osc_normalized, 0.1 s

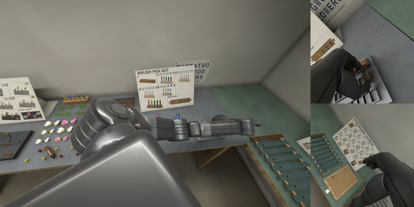R 444 -413 479, 0 0 -100, 100 0 0, 96, tips 15 -12 123, 21 106 124, 4 106 125, -13 107 122, -28 104 102. L 565 142 41, 0 2 -100, -45 -89 -2, 14, tips 16 -27 124, 15 -66 125, 7 -45 64, -10 -42 57, -22 -41 52. Base. Head 57 48. Camera 36 63 670, 36 56 -75, 83 -55 0

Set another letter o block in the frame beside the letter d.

[0.000, 0.000, 0.000, 0.000, 0.000, 0.000, -1.00, 0.000, 0.000, 0.000, 0.000, 0.000, 0.000, 0.000, 0.000, 0.000, 0.000, 0.000, 0.000, 0.000, 0.000, 0.000, -0.015, 0.016, 0.138, 0.000, 0.002, -0.012, 0.71, -0.008, 0.003, 0.000, 0.000, 0.000, 0.000, 0.000, -0.003, 0.010, 0.001, 0.005, 0.027, 0.005, 0.010, 0.020, 0.000, 0.000, 0.000, 0.000, 0.000]
